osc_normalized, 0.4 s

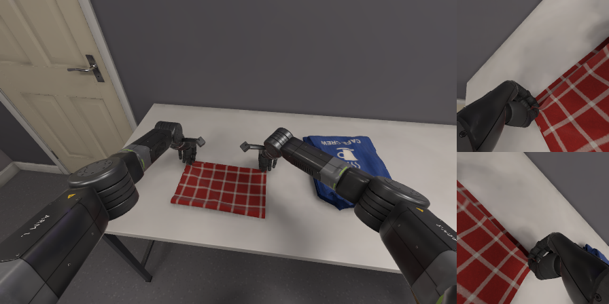R 605 -169 850, -17 0 -99, 98 -3 -17, 0, tips 16 47 121, 21 58 125, 4 56 124, -12 53 122, -28 55 109. L 663 123 848, -16 5 -98, -94 31 17, 0, tips 17 -45 122, 22 -55 126, 4 -47 125, -12 -48 122, -27 -50 110. Base. Head -3 45. Camera 76 -5 1486, 71 -4 -71, -5 -100 0

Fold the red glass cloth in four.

[0.009, -0.006, 0.005, -0.001, -0.024, -0.001, 0.74, -0.012, -0.122, 0.033, 0.002, 0.062, 0.014, 0.003, 0.033, 0.010, 0.000, 0.045, -0.001, 0.000, 0.045, 0.000, 0.005, 0.000, 0.008, -0.012, -0.025, -0.003, 0.72, -0.011, 0.119, 0.036, 0.007, -0.072, 0.019, -0.001, -0.094, 0.009, 0.000, -0.056, -0.001, -0.003, -0.057, 0.000, 0.000, 0.000, 0.000, 0.000, 0.000]
